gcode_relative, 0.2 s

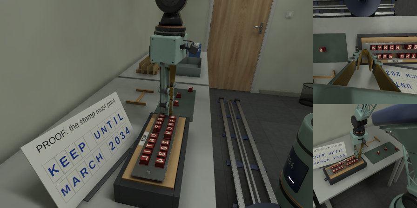R 602 17 108, 0 0 -100, 16 99 0, 25. Base. Camera 512 624 413, 18 -88 -43, -98 -21 3

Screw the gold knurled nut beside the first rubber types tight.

G91 G1 X-0.2 Y-1.3 Z0.0 A-0.1 B0.0 C-7.7 S17.9
